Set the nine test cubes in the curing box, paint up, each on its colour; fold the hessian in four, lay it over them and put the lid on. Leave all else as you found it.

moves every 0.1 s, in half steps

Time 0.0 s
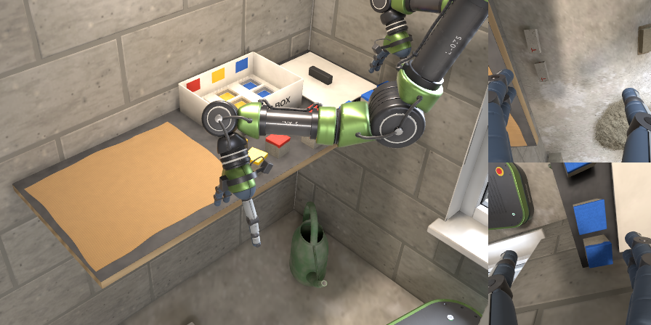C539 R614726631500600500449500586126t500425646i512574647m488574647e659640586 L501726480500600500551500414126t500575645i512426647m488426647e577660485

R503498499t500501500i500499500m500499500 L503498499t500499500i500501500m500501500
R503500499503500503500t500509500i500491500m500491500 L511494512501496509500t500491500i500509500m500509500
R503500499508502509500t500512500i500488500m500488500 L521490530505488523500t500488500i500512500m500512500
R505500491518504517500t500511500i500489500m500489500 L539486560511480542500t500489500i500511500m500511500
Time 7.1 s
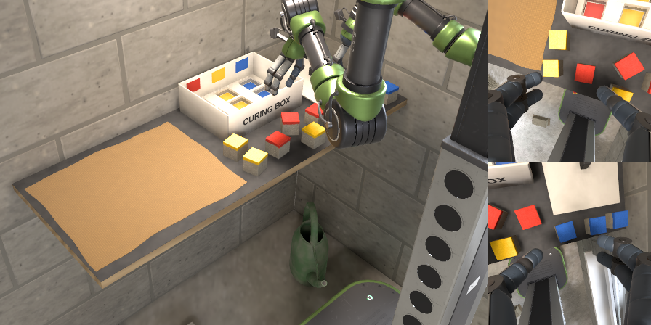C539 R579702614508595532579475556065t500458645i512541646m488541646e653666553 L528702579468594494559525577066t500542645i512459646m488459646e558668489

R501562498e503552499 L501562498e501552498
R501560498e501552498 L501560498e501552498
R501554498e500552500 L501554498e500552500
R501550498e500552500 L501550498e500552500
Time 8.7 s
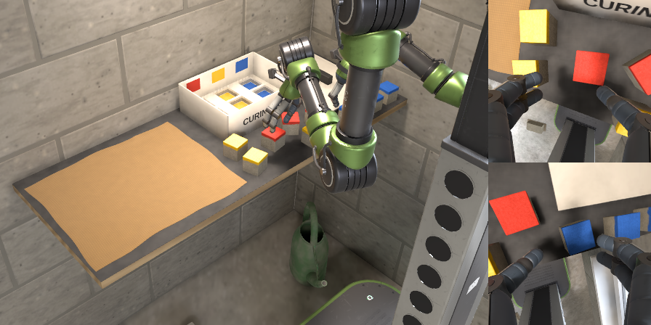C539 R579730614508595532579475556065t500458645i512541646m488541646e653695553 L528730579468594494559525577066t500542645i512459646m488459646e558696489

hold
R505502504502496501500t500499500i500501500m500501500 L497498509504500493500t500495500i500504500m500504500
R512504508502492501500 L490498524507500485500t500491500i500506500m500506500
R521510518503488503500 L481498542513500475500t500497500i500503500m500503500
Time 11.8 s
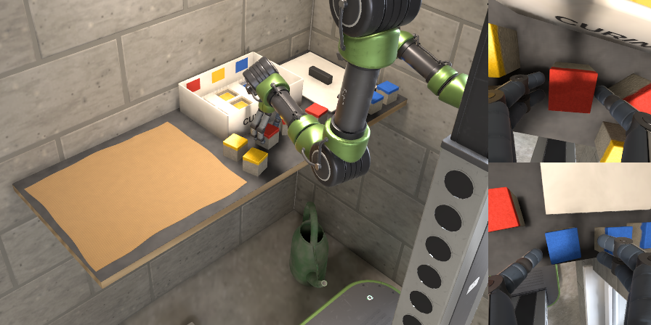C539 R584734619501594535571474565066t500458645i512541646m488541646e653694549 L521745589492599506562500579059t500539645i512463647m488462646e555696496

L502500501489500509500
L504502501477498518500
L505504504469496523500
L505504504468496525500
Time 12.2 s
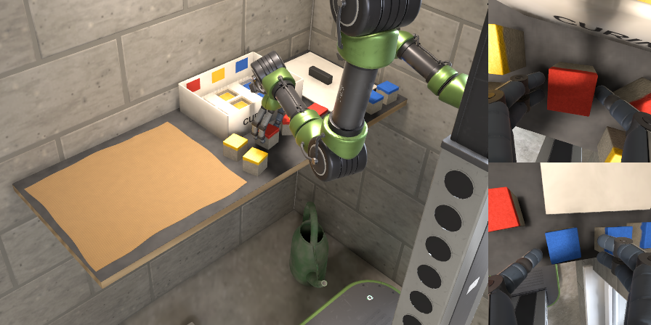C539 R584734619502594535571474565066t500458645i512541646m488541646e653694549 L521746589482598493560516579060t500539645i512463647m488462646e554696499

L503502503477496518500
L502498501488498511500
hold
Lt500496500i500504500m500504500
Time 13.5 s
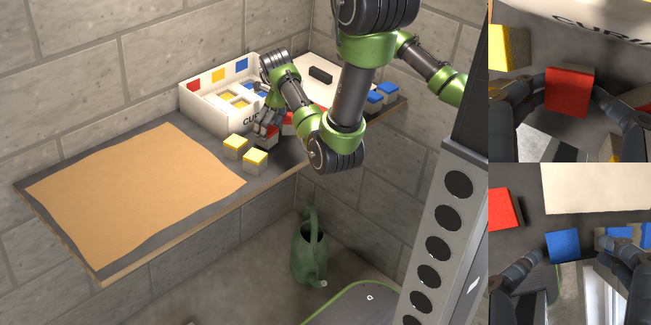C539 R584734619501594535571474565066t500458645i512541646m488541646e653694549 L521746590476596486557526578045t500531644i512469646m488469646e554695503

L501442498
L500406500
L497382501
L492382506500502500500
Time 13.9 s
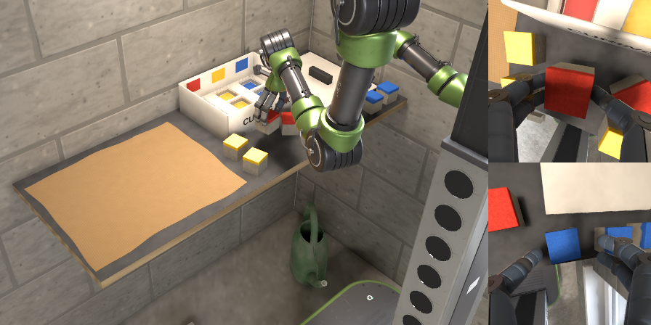C539 R584734619501594535571474565066t500458645i512541646m488541646e653694549 L521731590476596486558526578045t500531644i512469646m488469646e553695505

L484398509
L475428517500504500500
L466454525500504500500
L444472542500508500500
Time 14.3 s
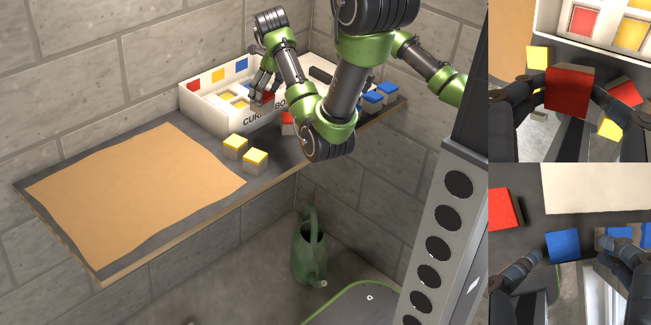C539 R584734619501594535571474565066t500458645i512541646m488541646e653694549 L516719593476596487559525576045t500531644i512469646m488469646e550693512

L421480560500510500500
L402486572500512500500
L393492578500514500500
L391494579500514500500
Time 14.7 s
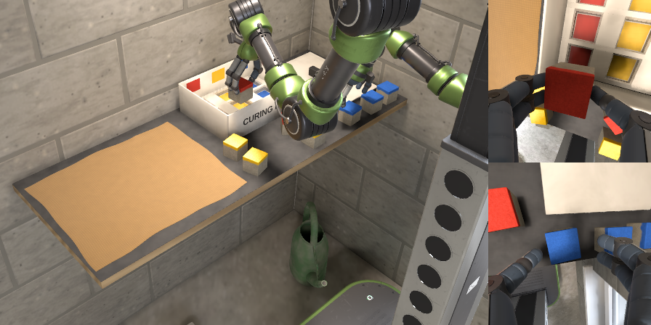C539 R584734619502594535571474565066t500458645i512541646m488541646e653694549 L500717606475596488565526572045t500531644i512469646m488469646e541688525

L396494577502514501500
L413494563501512503500
L435496548501510503500
L464496526
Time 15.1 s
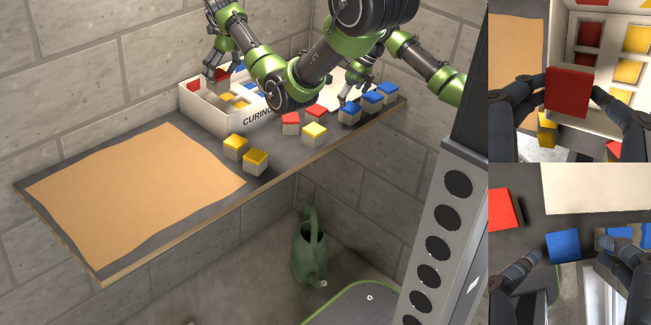C539 R584734619502594535571474565066t500458645i512541646m488541646e654694549 L485717617474596489569526567045t500531644i512469646m488469646e531678537

L485496512
L497496501
hold
hold
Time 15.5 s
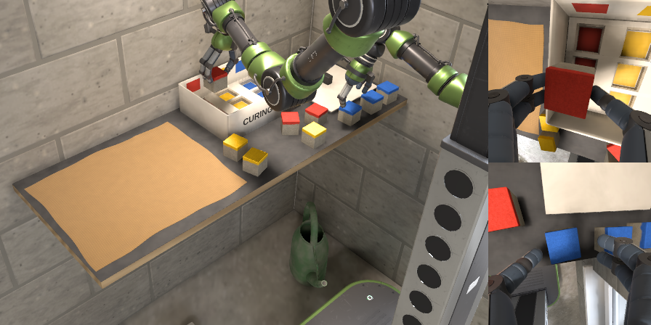C539 R584734619501594535571474565066t500458645i512541646m488541646e654694549 L484717618474596490570526567045t500531644i512469646m488469646e529677539

R501514498 L506522500502498501500
R500530500 L510550501
R501550498499500502500 L511588499500498500500
R501560498t500504500i500496500m500496500 L505606497
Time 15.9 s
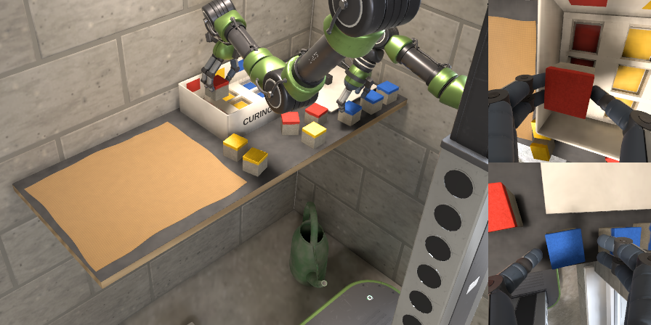C539 R584739619501594535571475565066t500458645i512541646m488541646e654694548 L485727618474596490569526567045t500531644i512469646m488469646e530678538

R503556499t500512500i500488500m500488500 L502602494
R501542498t500512500i500488500m500488500 L500584494
R501524498t500504500i500497500m500497500 L499560496
R501510498t500507498i500495499m500495499 L499548496t500476493i500520495m500520495
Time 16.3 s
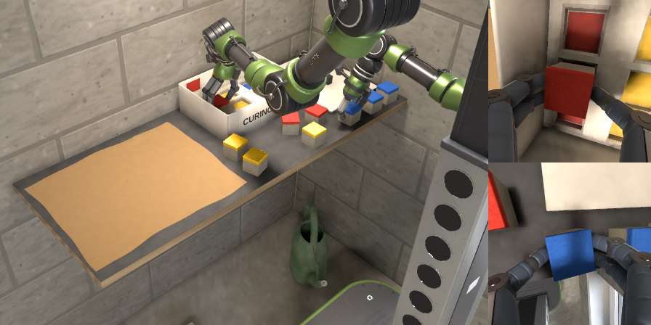C539 R584746619501594535571475565050t500466645i512533647m488534647e655694548 L485742617474596489569526567045t500531644i512469646m488469646e531679537

Rt500519495i500485497m500485497 L501530498t500492498i500507499m500507499
R503496499t500530489i500475493m500475493 L503516499t500501500i500499500m500499500
R503476499t500531489i500475493m500475493 Lt500502500i500498500m500498500
R498452499t500532488i500473492m500473492 L503496499t500502500i500497500m500497500
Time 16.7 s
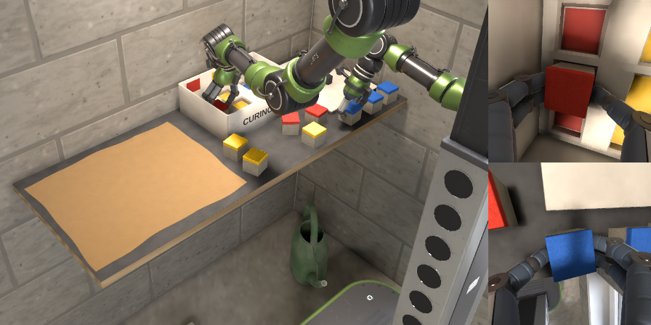C539 R584745619501594534571475566045t500469644i512531646m488531646e655694547 L485745618474596490569526568050t500534644i512467646m488467646e531679537

R485424506 L503484499t500501500
R470408513 L503468499
R447404524 L502450501
R427410534500502500500 L504436499t500504500i500497500m500497500
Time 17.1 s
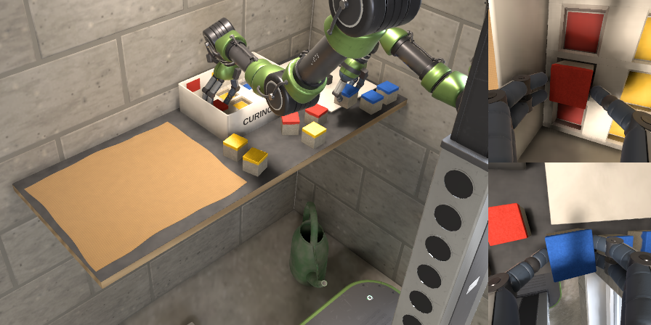C539 R578730622501594535571475565045t500469644i512531646m488531646e650695553 L485739618474596490569526568052t500534644i512465646m488465646e531679537

R409420543500504500500 L506418494501498498500t500506500i500495500m500495500
R402432547 L511406480503496497500t500506501i500495500m500495500
R395446549500504500500 L518414453506494494500t500504501
R390458549 L524432424508492490500
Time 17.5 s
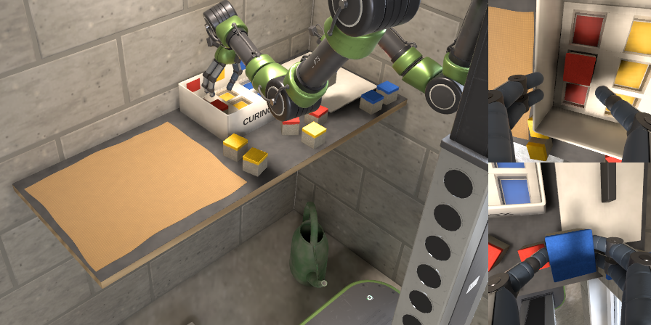C539 R561720631502594534573475564045t500469644i512531646m488531646e635696568 L487725614476597492568522570063t500541645i512461646m488461646e532681534

R388472551502504501500 L529456396511490487500
R385482552 L532474380513488486500
R385492554501504503500 L535496372515486486500
R385494554 L537518373515486486500
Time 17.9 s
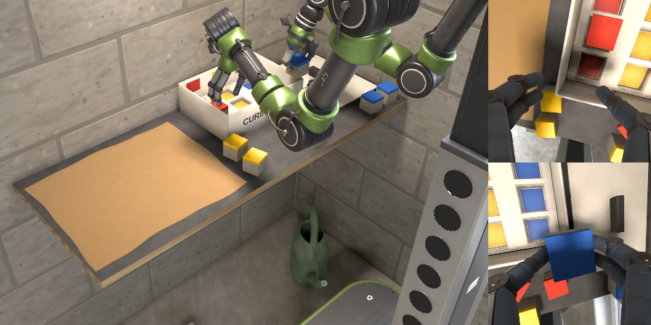C539 R541717640503594535574475562045t500469644i512531646m488531646e619692581 L492721594484599499564511576064t500541645i512460646m488460646e538690518

R387496554499502502500 L534542381513486486500
R392496552500502500500 L532558395513488487500
R409496543502502501500 L525558420510492491500
R435496531501502503500 L519548445508494494500
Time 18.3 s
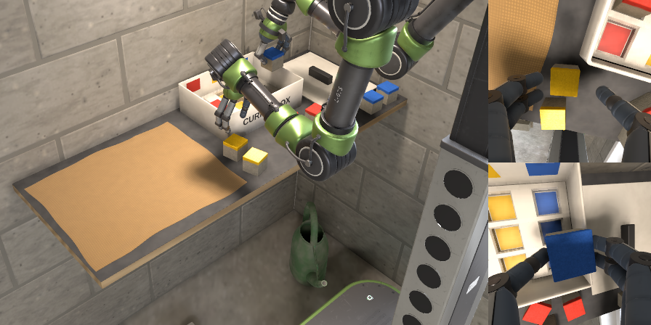C539 R523717649504594535575475561045t500469644i512531646m488531646e603685591 L497730578491599506560501580064t500541645i512460646m488460646e548695500

R464498518 L512528470
hold
L503502497
hold
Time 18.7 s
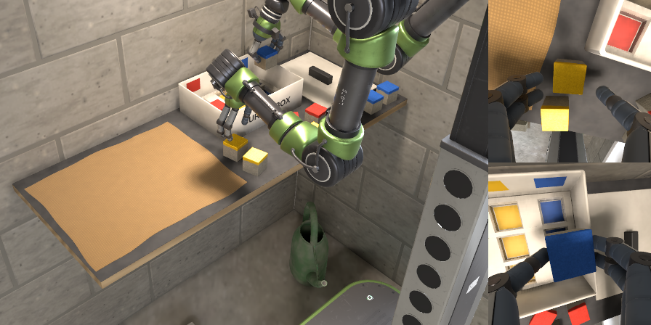C539 R520717651503594535576476561045t500469644i512531646m488531646e600682593 L498733575492599507559499581064t500541645i512460646m488460646e552696496

hold
R499520496 L501514498
R496548492 L501530498
R498584493 L501550498498500499500
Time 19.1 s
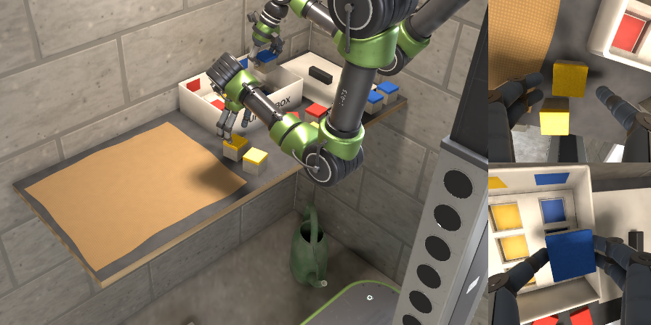C539 R520722650502594535576476561045t500469644i512531646m488531646e600683592 L498736575492599507559499581064t500541645i512460646m488460646e552696496

R501604498 L501560498t500496500i500504500m500504500
R504602499 L501556498497500501500t500488500i500512500m500512500
R506582502 L503544499t500488500
R504560501 L503524499t500496500i500503500m500503500
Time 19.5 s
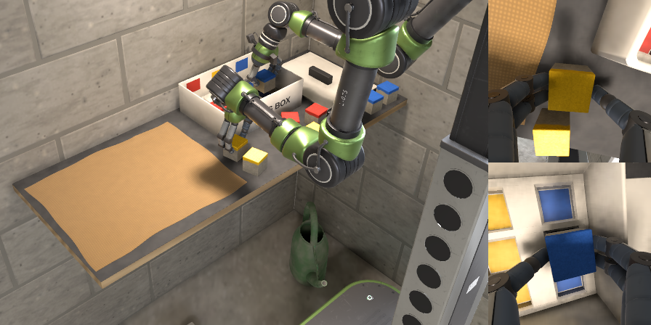C539 R520739650503594535576475561045t500469644i512531646m488531646e602684591 L498745575492600505559501581047t500533646i512469646m488469646e552696496

R503546499t500524493i500480495m500480495 Lt500488497i500508499m500508499
R501530498t500508498i500493499m500493499 Lt500476492i500517496m500517496
R501514498t500499500i500501500m500501500 L501498498t500469488i500524493m500524493
R501504498t500498500i500502500m500502500 L501490498
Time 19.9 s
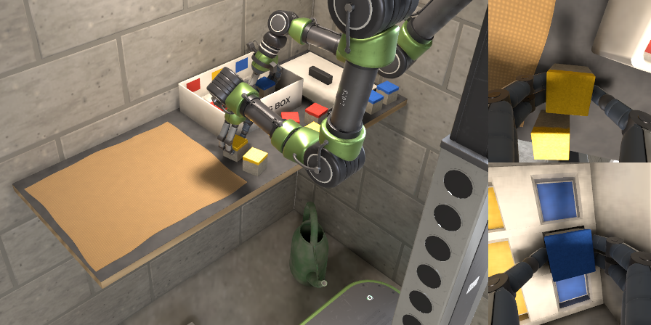C539 R520744650503594535576476561048t500467645i512532646m488532646e602684591 L498746575491599505559501581044t500530644i512469646m488469646e552696496

R501496498t500498500i500503500m500503500 L501478498t500469488i500527492m500527492
R501482496 L500462500
R501466496 L502448501
R501448496 L502434501
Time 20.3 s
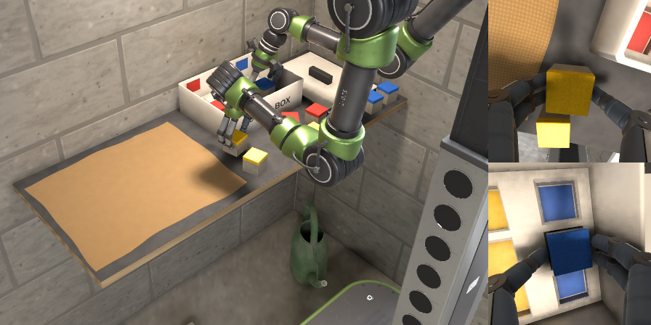C539 R520741650502594535576476561052t500466644i512534646m488535646e602684591 L498740575491599505559501581044t500530644i512469646m488469646e552696496

R501432496501502498500t500497500i500504500m500503500 L502426501
R506412496501504498500t500493501i500507500m500506500 L501424503
R515398494500508500500t500493501m500506500 L503426505
R527412496500514500500 L503432510
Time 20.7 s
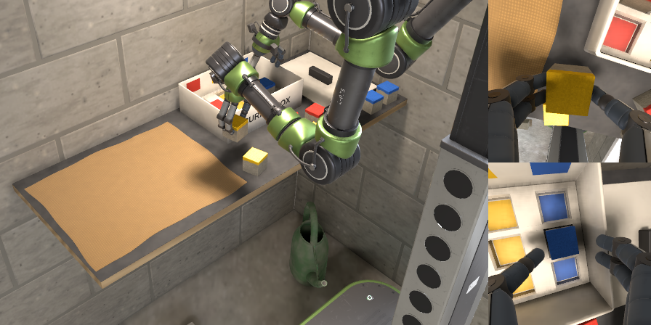C539 R521726650503594535577475559063t500459645i512540647m488540647e602684591 L498727576491599506559501581044t500530644i512469646m488469646e550696498

R537436498500518500500 L504440514500502500500
R544464500500520500500t500499500 L503454516
R552478501500524500500t500499500m500501500 L502466518
R569484502502532501500 L503478516500502500500
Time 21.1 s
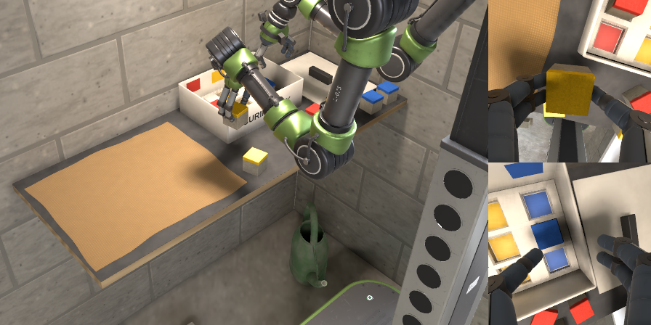C539 R528720650508594534584476548066t500458645i512541646m488541646e605686589 L498720579491599506560501580044t500530644i512469646m488469646e547695501

R586488502502540501500 L505486516
R597494499502544501500 L504486525500504500500
R602502499502546501500 L505486535
R599510500503548499500 L506486551500506500500
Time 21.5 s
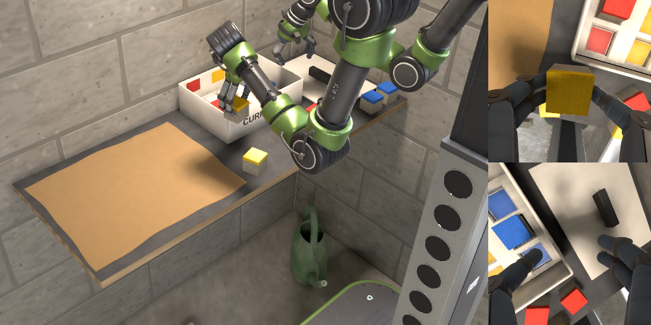C539 R545719650516593532594476525066t500458645i512541646m488541646e614690585 L499718584492599506561501579044t500530644i512469646m488469646e545694505

R599514500503548499500 L507486561502506501500
R599518502503548499500 L507490568502506501500
R599518500503548499500 L505492571500506500500
R599518500503548499500 L505494571500508500500
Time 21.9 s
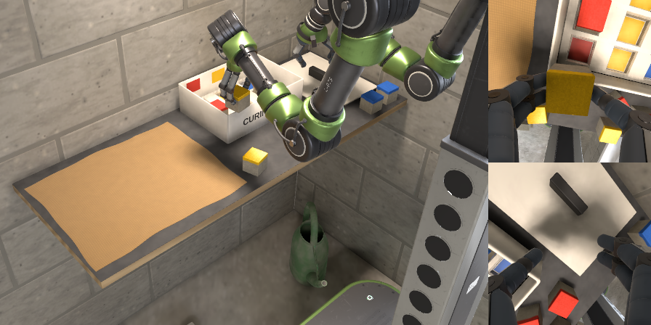C539 R562722650525593527597475497066t500458645i512541646m488541646e624694579 L499717596492600506564501577044t500530644i512469646m488469646e541692512

R598518497503548499500 L505494571500508500500
R597518499503548499500 L506496570502508501500
R598518497503548499500 L505496571502506501500
R600518498503546499500 L507496572502506501500
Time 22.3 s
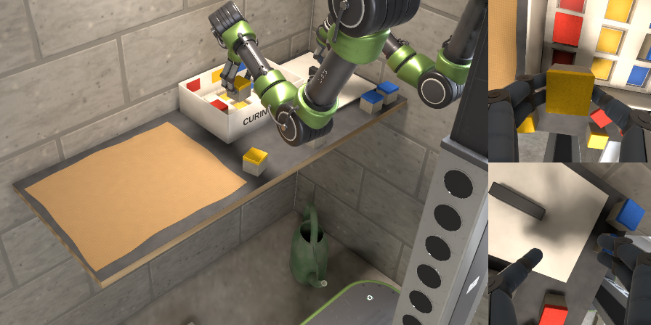C539 R579726650532593520592475469066t500458645i512541646m488541646e632696573 L500717608492599506568501574044t500530644i512469646m488469646e538688521

R599518500503546499500 L507496572500508500500
R599518500503548499500 L507496572500508500500
R597520499503548499500 L505496571500508500500
R597520499503548499500 L506496570502506501500
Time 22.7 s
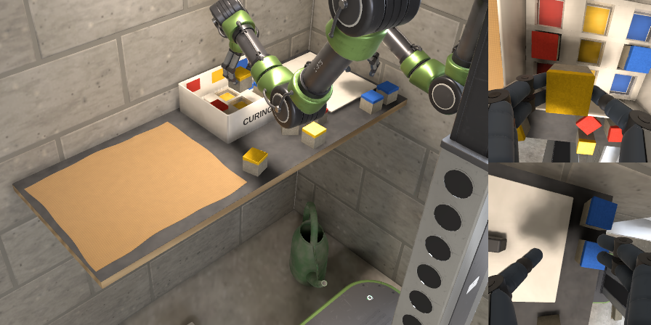C539 R596729650536592511579476444066t500458645i512541646m488541646e638696567 L501717621492600506571501571044t500530644i512469646m488469646e535683531

R597518499503546499500 L507496568502506501500
R597518499501546496500 L505496559502506501500
R594516498501544496500 L504496550502506501500
R577512498503536499500 L504496537
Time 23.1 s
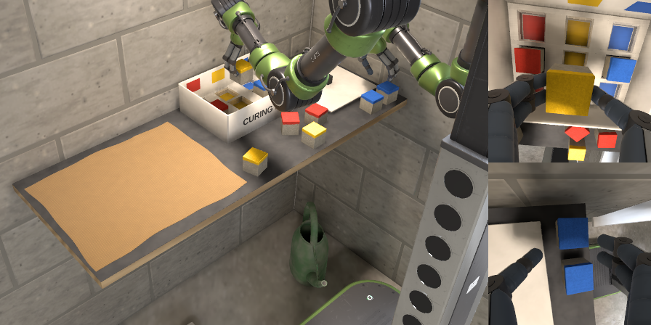C539 R612732650539592502561475425066t500458645i512541646m488541646e641696562 L502717631492599507573501568044t500530644i512469646m488469646e532678539

R556508498503526499500 L502496526
R530504498501516498500 L502496513501502498500
hold
Lt500470489i500527491m500527491
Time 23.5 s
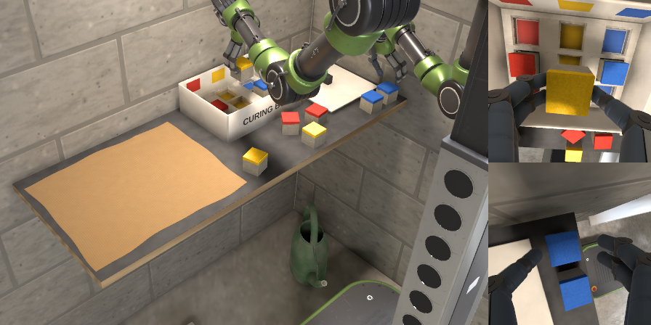C539 R617733650540592498554475419066t500458645i512541646m488541646e642696560 L502717634493600507574500567044t500530644i512469646m488469646e532675542

hold
hold
L501496498
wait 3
R501514496 L499522497
R501530496 L499550496
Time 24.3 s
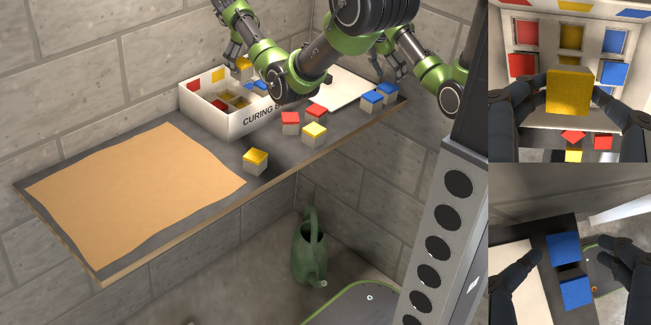C539 R617734650540592498554475419066t500458645i512541646m488541646e642696560 L502717634493600507574500567044t500530644i512469646m488469646e532675542

R501550496502498501500 L499588496
R499560497t500504500i500496500m500496500 L499606496
R499556497t500512500i500488500m500488500 L499602496
R499544497499500502500t500512500i500488500m500488500 L499582496
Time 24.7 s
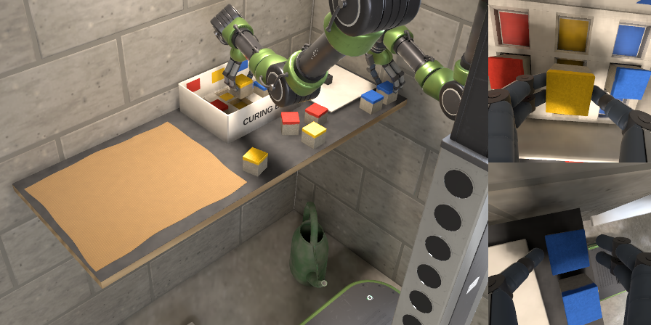C539 R617743650540592499554475420059t500462646i512537647m488538647e642696559 L502734634494600507574500567044t500530644i512469646m488469646e532676541

R501526498t500504500i500497500m500497500 L501560496
Rt500508498i500495499m500495499 L501546496t500477493i500521494m500521494
Rt500520494i500485496m500485496 L501530498t500492499i500507499m500507499
R501496496t500531488i500475493m500475493 L501514498t500501500i500499500m500499500
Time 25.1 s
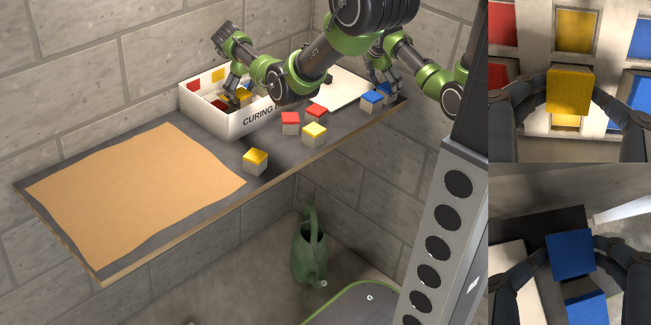C539 R617747650539592499554476420047t500468645i512532646m488532646e642696559 L502744634493600507574500567044t500531645i512469646m488469646e531676542

R501476496t500531488i500474493m500475493 Lt500502500i500498500m500498500
R499450497500498500500t500531488i500473492m500473492 L501496498t500502500i500497500m500497500
R483426501502492501500 L501484498t500503500i500496500m500496500
R463416502500484500500 L501470498t500505500i500495500m500495500
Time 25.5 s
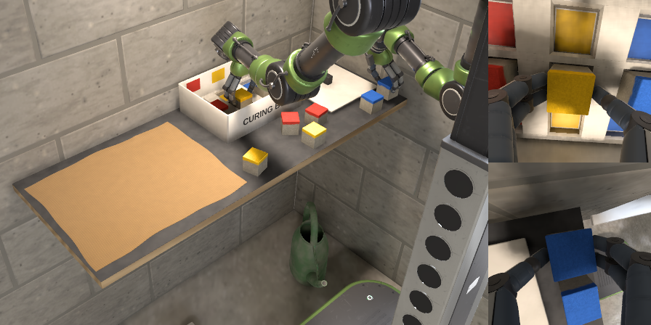C539 R617741650539592499556476420045t500469644i512532646m488532646e642696559 L502744634493600507574500567051t500534645i512466646m488466646e531676542

R435418503501472498500 L501460496
R415428507501464498500 L501454496
R400436508500458500500 L502440494
R396440509500456500500 L504426495499500502500t500504501i500496500m500496500
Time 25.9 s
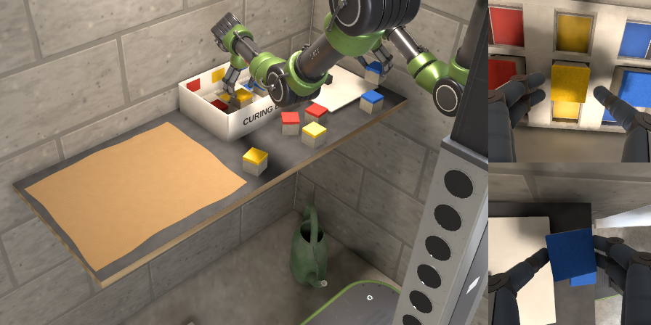C539 R604728652539592507569476432045t500469644i512532646m488531646e639696565 L502736634493599507574500567058t500538645i512463646m488463646e532676541

R394446508500454500500 L513422487501506504500t500504501i500496500m500496500
R394452506500454500500 L521426482500510506500
R396462507499454502500 L530442472499516508500t500502500
R396470507499454502500 L535458472499516508500
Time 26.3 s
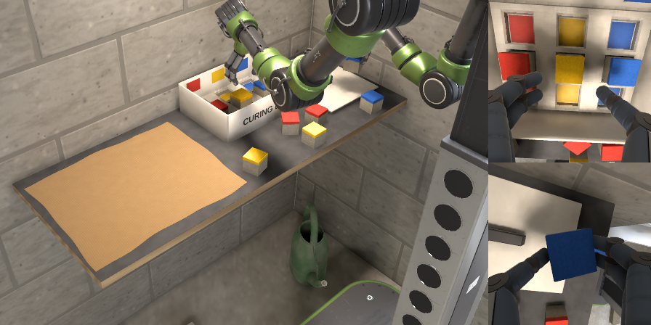C539 R585720654536592517585475454045t500469644i512532646m488531646e632696573 L505724632490599508577502564066t500542646i512459646m488459646e534679539

R396478509499454502500 L532476475500514506500
R394484508500454500500 L524486479500512506500
R394490508500454500500 L524492479500514506500
R394494508500454500500 L530492472499516508500
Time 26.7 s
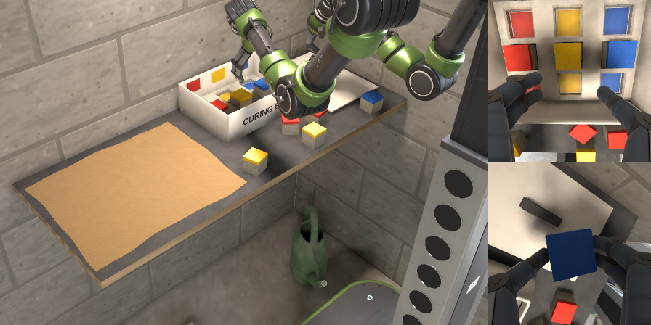C539 R567717656530592526594475479045t500469644i512532646m488531646e624694580 L509721628487599509582506557066t500543646i512459646m488459646e537681536

R396496509501454503500 L544494464501520509500
R396496509501454503500 L553496457502524511500
R396496507499454502500 L558504452504528514500
R396496509499454502500 L559510450503530516500
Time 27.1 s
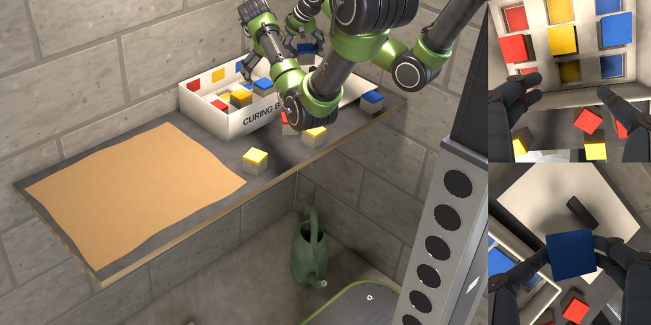C539 R549717658522592533597475505045t500469644i512531646m488531646e615690586 L517720622482597512588511546067t500543646i512459646m488459646e543686529

R396496509500454500500 L559518450504530514500
R396496509500454500500 L559526450506530515500
R396496509500454500500 L562536449506530515500
R397496510499454502500 L562544449506530513500
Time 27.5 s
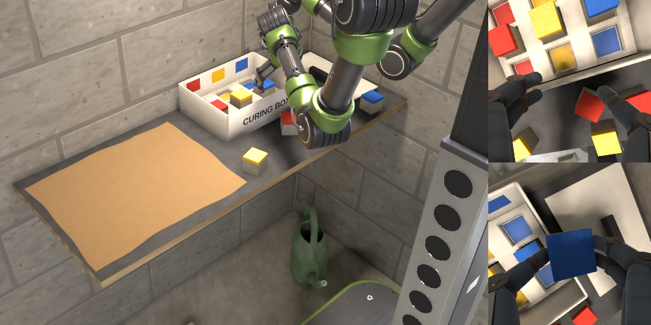C539 R530717660512592538592475531045t500469644i512531646m488531646e605685592 L527724614476595519594518530067t500543646i512459646m488459646e549691518

R398494508501454503500 L558546452506528513500
R404494510501456503500 L551544456507524511500
R422494507501464503500 L542536464506520508500
R442496504499474502500 L530526474504514506500
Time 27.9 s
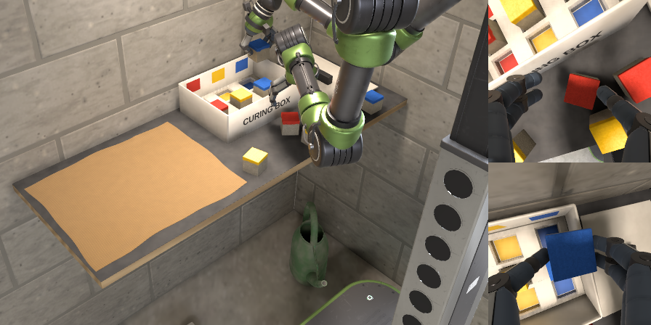C539 R513717662502592540581475554045t500469644i512531646m488531646e595677598 L536732607473592527596524516067t500543646i512459646m488459646e554695507

R468496502500484500500 L518514485
hold
R498496499
hold
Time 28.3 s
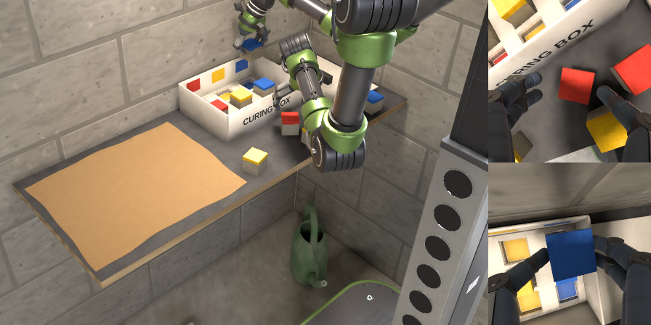C539 R509717662499592540577475559045t500469644i512531646m488531646e592675599 L538734605472592528596525513067t500543646i512459646m488459646e555695504

hold
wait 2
R499522497 L501514498
R497548495 L501530498
R497584495 L501550496500502500500
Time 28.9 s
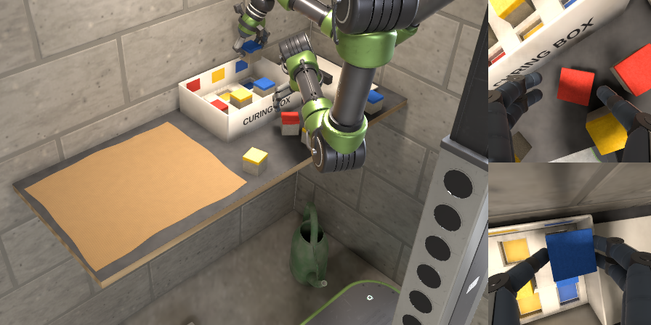C539 R508721662499592540577475559045t500469644i512531646m488531646e592675599 L538736605472592528596525513067t500543646i512459646m488459646e555695504

R499604497 L503560499t500496500i500504500m500504500
R502600501 L503556499t500488500i500512500m500512500
R504582499 L503542499t500488500i500512500m500512500
R504560499 L501524498t500496500i500502500m500502500
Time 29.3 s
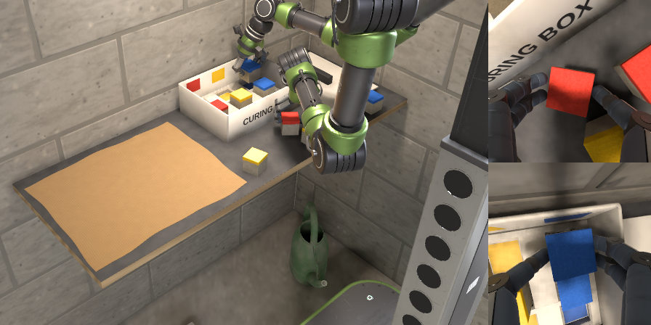C539 R508738662499592540577475559045t500469644i512531646m488531646e592675599 L538745605473592528596525512050t500534646i512467646m488467647e556695503

R503546499t500523493i500479495m500480495 L501510496t500493498i500505499m500505499
R503530499t500508498i500493499m500493499 Lt500480494i500515496m500514496
R501514498t500499500i500501500m500501500 L501498498t500469488i500525493m500524493
Rt500498500i500502500m500502500 L501482498t500470489i500525493m500525493
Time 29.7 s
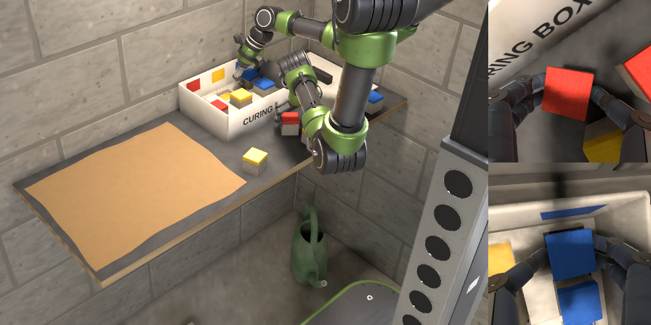C539 R509744663499592540577475559047t500468644i512532646m488532646e591675600 L538747605473592529596525512046t500531644i512468646m488468646e556695502

R499496496t500498500i500503500m500503500 L503462499t500469488i500527492m500527492
R501482496i500502500 L502432501
R501468496m500501500 L500412500
R501448496 L493396502500498500500
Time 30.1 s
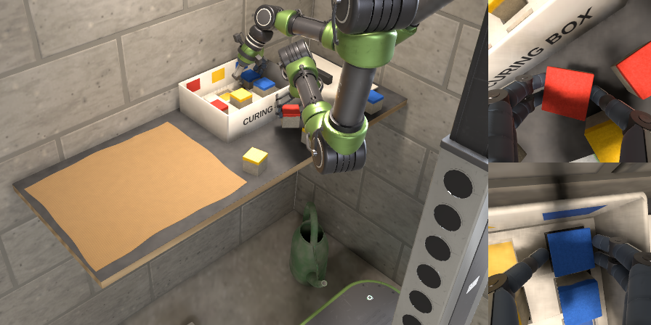C539 R508742662499592540577475559052t500466644i512535646m488536646e592675599 L538738605473592529596525512045t500531644i512469646m488469646e555695503

R500432494t500496500i500503500m500503500 L484394505500494500500
R509414492t500492501i500506500m500506500 L469406511500490500500
R523404489 L459424514500488500500
R553412482498502499500t500495501 L461446514500488500500
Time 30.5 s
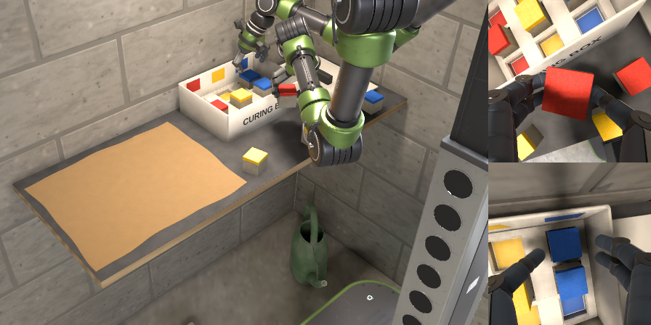C539 R509729661499592540577475559063t500460645i512540646m488540646e593677598 L534722607472592528596524517045t500531644i512469646m488469646e553694509

R582432475 L468464512500490500500
R610456470497504497500 L469474511500488500500
R625472466t500499500 L461476514499486502500
R634486465495502496500 L442474521499482502500
